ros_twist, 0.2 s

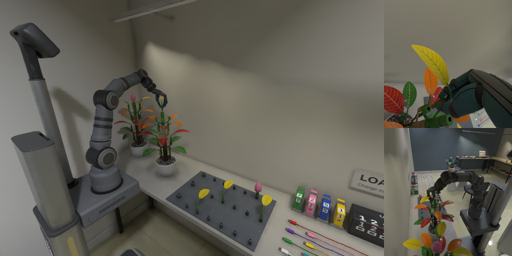R 506 55 465, 0 0 -100, 71 -70 0, 4, tips 14 30 104, 20 47 106, 5 47 105. Base. Camera -262 -802 715, 74 59 -34, 62 -78 -2

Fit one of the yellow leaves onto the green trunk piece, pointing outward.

twist: {linear: {x: -0.001, y: -0.010, z: -0.011}, angular: {x: 0.00, y: 0.00, z: 0.09}}
gripper: {position: 0.000}
thumb: {thumb_x: 0.000, thumb_y: 0.000, thumb_z: 0.000}
index: {index_x: 0.000, index_y: 0.000, index_z: 0.000}
middle: {middle_x: 0.000, middle_y: 0.000, middle_z: 0.000}
cmd_vel: {linear: {x: 0.000, y: 0.000}, angular: {z: 0.00}}
